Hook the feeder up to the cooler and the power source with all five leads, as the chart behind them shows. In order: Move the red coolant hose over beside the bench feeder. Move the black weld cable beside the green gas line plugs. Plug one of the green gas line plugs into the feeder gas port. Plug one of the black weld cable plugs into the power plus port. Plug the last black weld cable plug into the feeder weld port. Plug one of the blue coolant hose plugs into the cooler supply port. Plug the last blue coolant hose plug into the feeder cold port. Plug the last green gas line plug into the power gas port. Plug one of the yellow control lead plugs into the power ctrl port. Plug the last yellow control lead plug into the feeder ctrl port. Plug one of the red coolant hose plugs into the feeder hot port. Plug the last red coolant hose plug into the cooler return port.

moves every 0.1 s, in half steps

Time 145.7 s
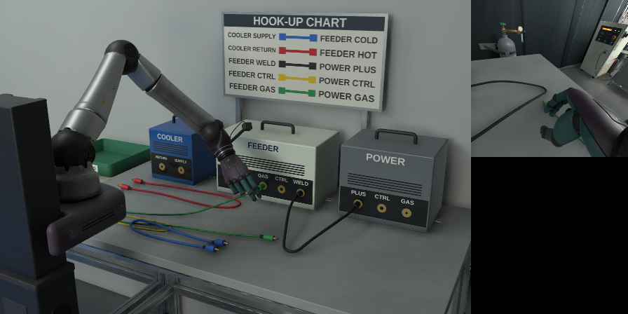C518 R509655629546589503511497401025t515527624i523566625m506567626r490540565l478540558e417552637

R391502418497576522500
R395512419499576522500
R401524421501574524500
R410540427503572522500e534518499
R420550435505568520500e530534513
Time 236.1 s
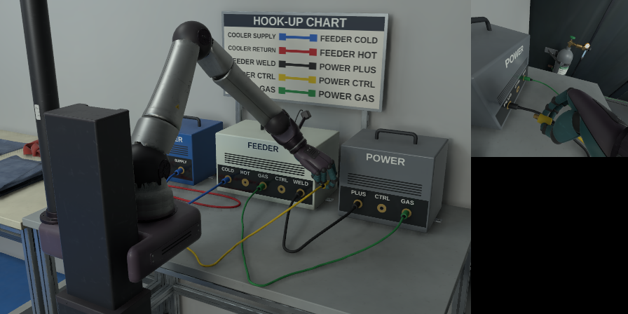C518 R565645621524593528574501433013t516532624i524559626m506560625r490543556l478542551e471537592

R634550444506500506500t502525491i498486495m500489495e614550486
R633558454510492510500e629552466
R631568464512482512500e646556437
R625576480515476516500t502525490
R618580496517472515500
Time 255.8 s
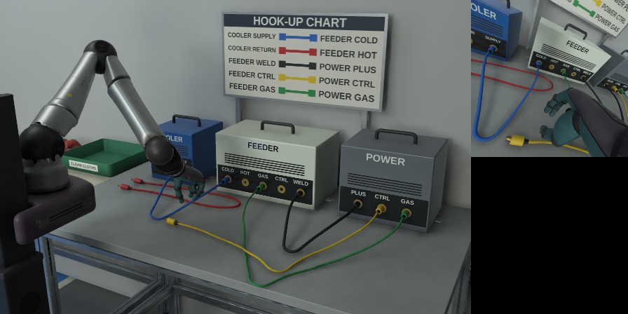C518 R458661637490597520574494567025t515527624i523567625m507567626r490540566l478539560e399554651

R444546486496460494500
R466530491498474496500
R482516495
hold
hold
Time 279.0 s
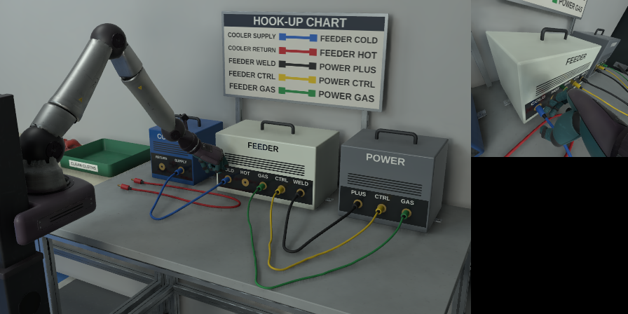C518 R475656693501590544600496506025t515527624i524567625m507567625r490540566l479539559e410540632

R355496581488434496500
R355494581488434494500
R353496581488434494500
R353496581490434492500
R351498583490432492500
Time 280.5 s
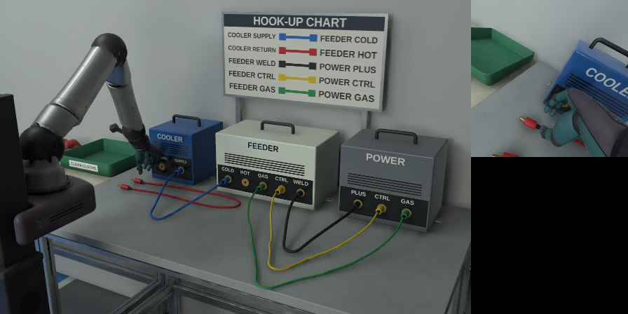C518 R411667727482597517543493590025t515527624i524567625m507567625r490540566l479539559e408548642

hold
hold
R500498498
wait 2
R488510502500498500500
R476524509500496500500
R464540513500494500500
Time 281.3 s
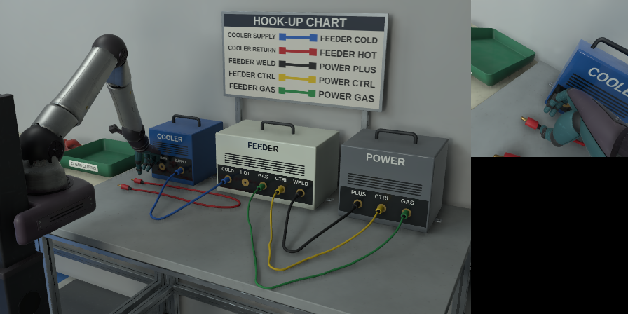C518 R410669728481597517543493590025t515527624i524567625m507567625r490540566l479539559e408549643

R464550513500494500500
R474550509
R486546502
R494534500
R498522498
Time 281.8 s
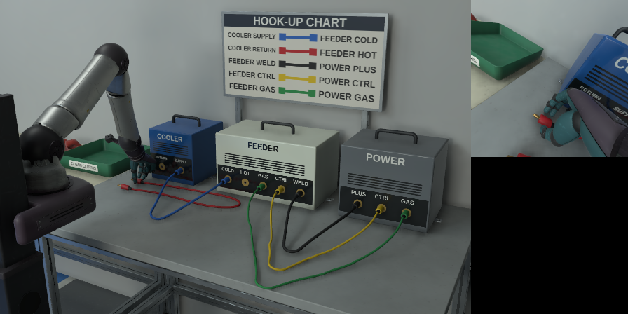C518 R405678730481597516540493591025t515527624i524567625m507567625r490540566l479539559e407556648

R498512498
R500506498
hold
hold
hold
R500502496t500505500i500495500m500495500
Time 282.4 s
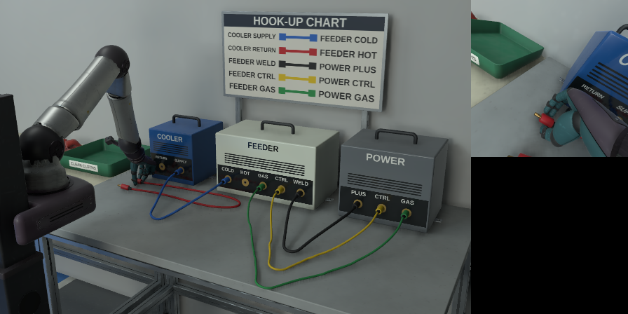C518 R405679730481597516540493591026t515526624i524567625m507567625r490540566l479539559e408557649

R500502494
Rt500505500i500495500m500494500
Rt500505500i500495500m500494500
Rt499500500i500494500m500494500
Rt500505498i499498499m499497498
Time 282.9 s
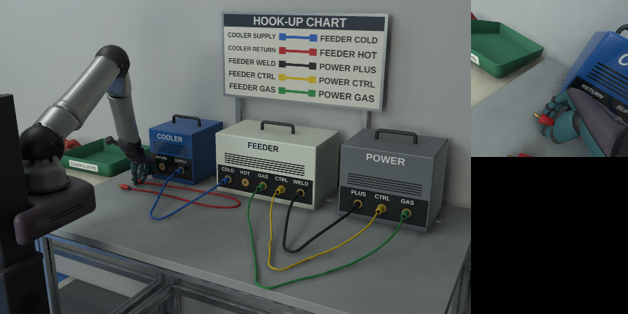C518 R405679730481597516540493591016t515529625i524560626m507560626r490540566l479539559e408557649

Rt501516495i498495497m499494496r500500498l500500498
Rt502525491i498491496m499491495r500500497
Rt503526491i498489496m499490495r500500497l501500497
Rt502524491m499489495r500500497
Rr500500497l501501497
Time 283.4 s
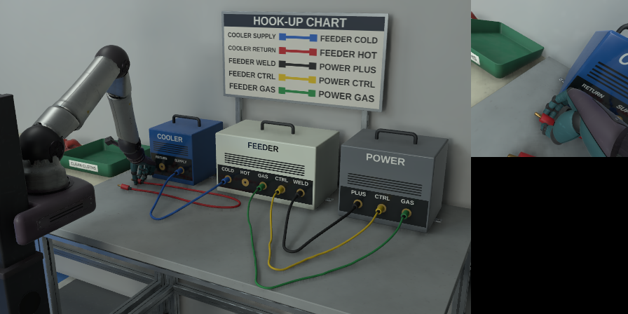C518 R405679730481597516540493591013t515532624i523560625m506560625r490540563l479539556e408557649

Ri498488496r500500497
Rr500500497l500500498
R500488496500504500500r500500497l500500498
R496476496498508500500
R486468494496524500500t501520493i499489496m500491496r500501498l500501498
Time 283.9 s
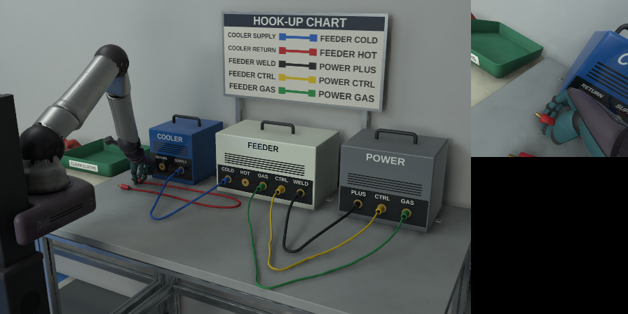C518 R405678730481597516542493591013t515532624i523561625m505560625r491540558l479540553e406556649

R478466493496538500500t501516495i499491497m500493497
R470472489494552498500l500501499
R468476489494558498500t501518494m500491496r499501499l500501499
R470478491496558498500t502521492i498489496m500490495
R472480493496556500500t503523491i498488496m500489495r499501499
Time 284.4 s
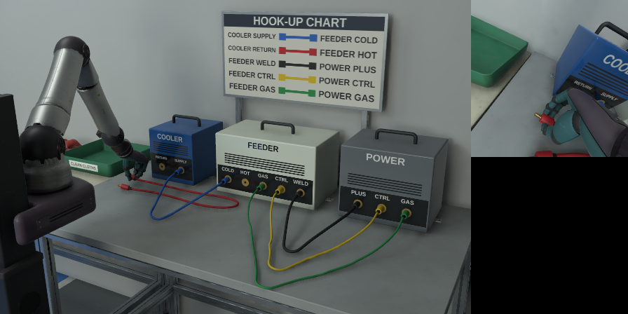C518 R400675728486598516567497574013t514532624i523560625m506561625r490542557l478541551e373551653

R474482493498554500500r500502499
R472480497498554500500m499488495
R470476499500554500500
R470474501500556500500
R472476497500560498500
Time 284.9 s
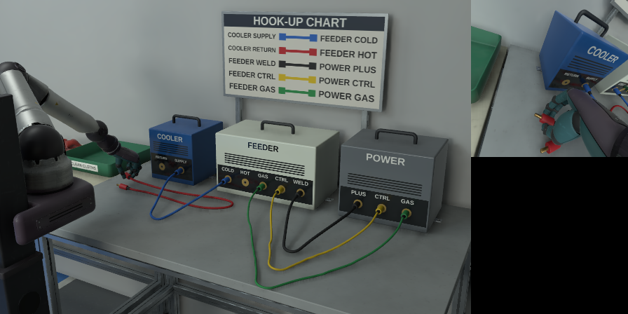C518 R395672727491598518589500545013t514533624i523560625m506561626r490543556l478542551e327571650

R478482493500562498500
R484486491498562498500
R488488490500562500500
R492492488500562500500t505520493i499490496
R494494488500562500500t505517495i499491497m499489495
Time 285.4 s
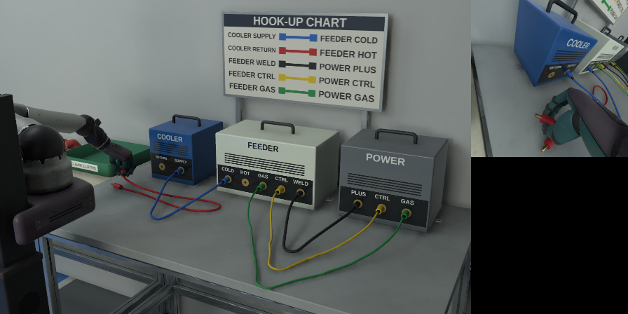C518 R392670726499598520600500506013t513533624i524560625m506561626r490543556l478542551e312594645

R496494488500562500500t505515495i499493497m499490495
R498494488500562500500
R504494488500562500500t505519494i498492497m499489495
R506494486500562500500t504518495m500490496e533530527
R509494484498560500500t504516495i499493498m500491496e537524531
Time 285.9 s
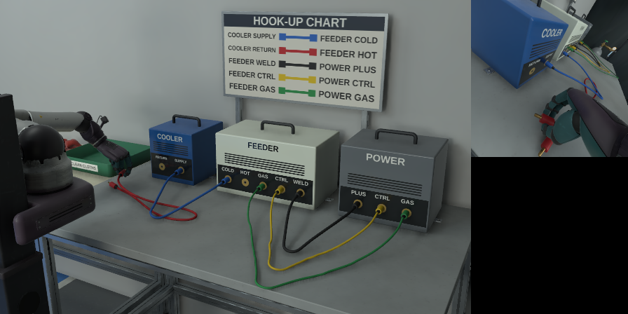C518 R392669724507598519594500466014t514532624i523560625m506561625r490543556l478542551e315601648

R515490483498560500500t504519494i499491497m500490495e543520535
R521490479500560502500t505517494i499492497
R531486475500562502500t505520493i498491497m499489495
R545480469500562502500t505522492i498490497m499488495
R565474462500560500500t505524491i498489496m499487494
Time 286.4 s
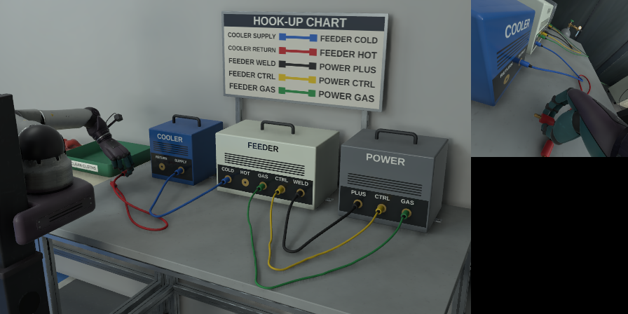C518 R396667720514598514572500431013t514532624i524560625m507561625r490543556l478542551e323603654

R585472455500556500500t505523491
R600470449500546500500e563488538
R610470444500536502500e559490532
R610474446
R601478453500512502500
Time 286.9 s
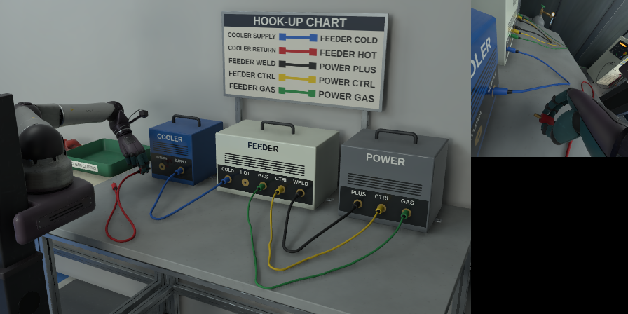C518 R415662711517598510549500413013t515532624i524560625m507561625r490543556l478542551e335601661

R583484461500504500500
R559488472t505520493i498490497m498488495
R535492481t504517494i498492497m498490495
hold
Rt504516495m500491496
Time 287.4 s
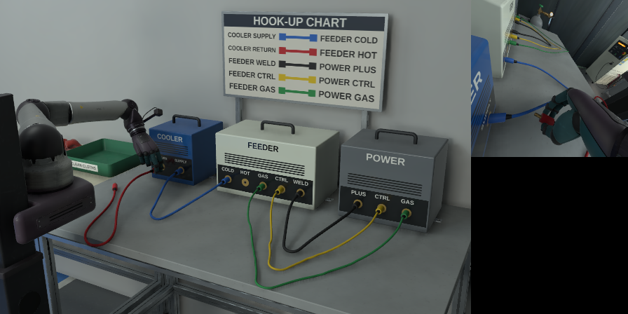C518 R426660706517598509547500412014t515532624i524560625m506560625r490543556l478542551e339599663

Rt504517495m500491496
Rt504520493i498490496m500489495
Rt503518494i498492497m499491495
Rt503516495i499493498m499491496
Rt503518494i499492497
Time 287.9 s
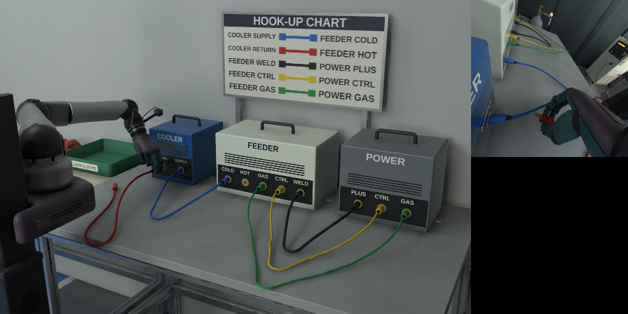C518 R427660706517598509548500412014t515532624i523560625m506560625r490543556l478542551e339599663

Rt503516495i499492498
Rt503519494i498491497m500490496
R502500498t503516495i498492498m500491496
Rt503519494i498491497m500490495
Rt503516495i499492497m500491496
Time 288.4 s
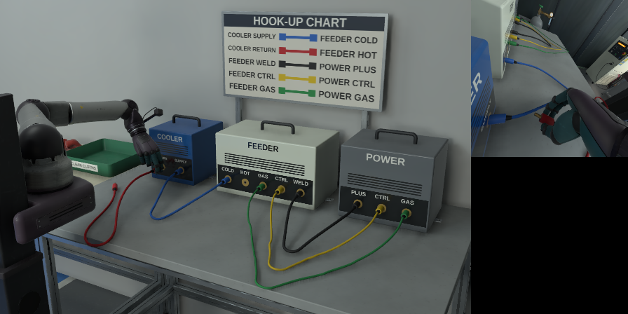C518 R427660706517598509548500412014t515532624i523560625m506560625r490543556l478542551e339599663

R502498496t503519494i499491497m499490496
Rt503517495i499493498m499491496
Rt503519494i499492497m499490495
Rt503516495m500491496
Rt503519494m500490495
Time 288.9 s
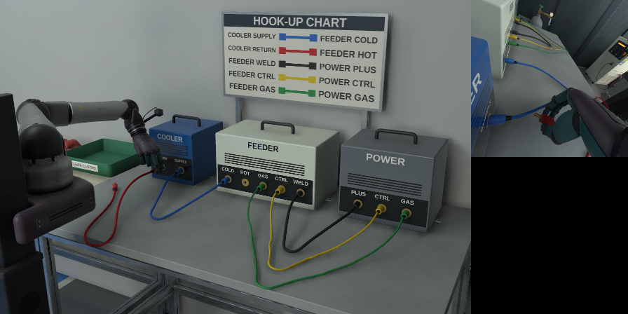C518 R427660706517598509548500412014t515532624i524560625m506560625r490543556l478542551e339599663

Rt503517495i498493498m500491496
Rt503518494
Rt503517495
Rt503519494i499491497m499490495
Rt503516495i499492498m499491496
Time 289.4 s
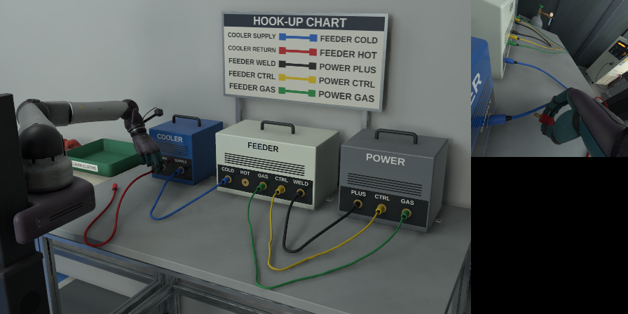C518 R427660706517598509548500412014t515532624i523560625m506561625r490543556l478542551e339599663

Rt503519494i499491497m499490495
Rt503520493m499489495
Rt503516495i499493497m500491496
Rt503518494i498492497
Rt503517494
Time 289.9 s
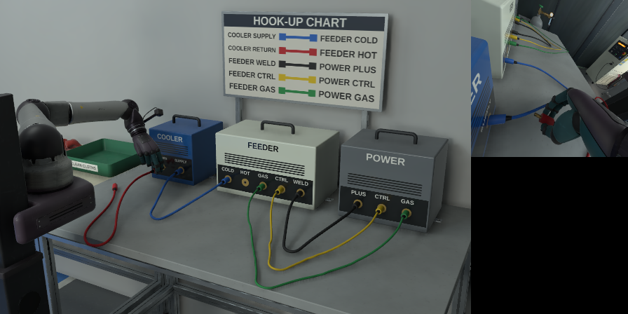C518 R427660706517598509548500412014t515532624i524560625m506561625r490543556l478542551e339599663

Rm499490495
hold
Rt503518494
Rt503517495i499493498m500491496
hold
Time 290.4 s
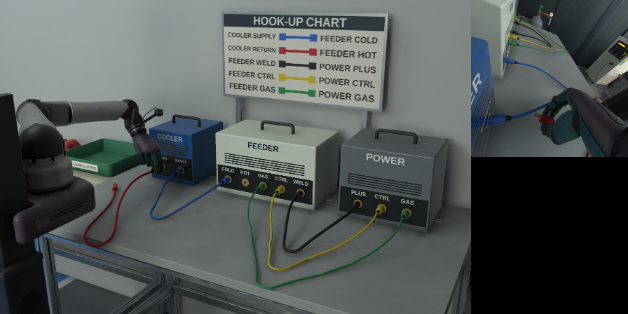C518 R427660706517598509548500412014t515531624i523560625m506560625r490543556l478542551e339599663

Rt503519493i499492497m499490495
Rt503519494
Rt502516495i499493498m499491496
hold
Rt503518495
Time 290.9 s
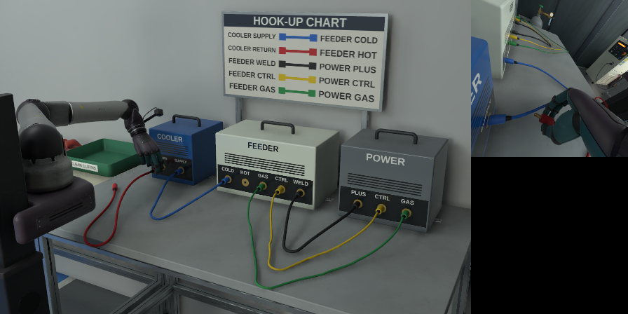C518 R427660706517598509548500412014t515532624i523560625m506561625r490543556l478542551e339599663

Rt503519494i499492497m500490495
Rt503516495i499493498m500491496
Rt503517494i499492497m500490495
Ri499493497
hold
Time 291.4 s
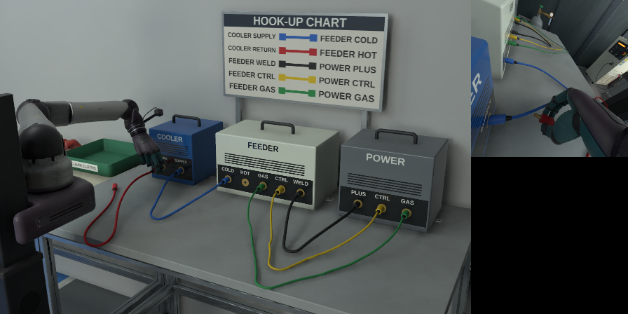C518 R427660706517598509548500412014t515531624i524559625m507560625r490543556l478542551e339599663

Rm499491496
Ri498494498
hold
Rt503519494i499492498m499490496
Rt503516495i499493498m500491496
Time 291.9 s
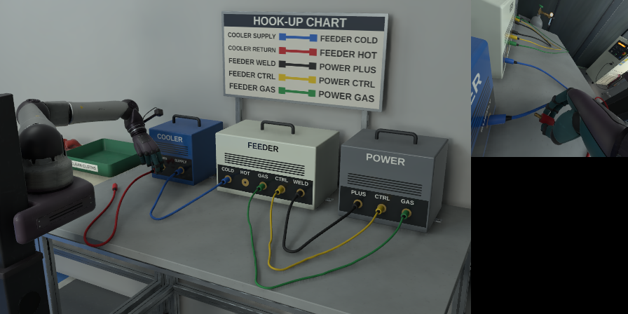C518 R427660706517598509548500412014t515532624i523560625m506561625r490543556l478542551e339599663

Rt503519494i499492497m500489495
Rt502516495i499493498m500490496
Rt503519494i499492498m499489495
Rt503516495i499493498m499491496
Rt503519494i498492497m499489495
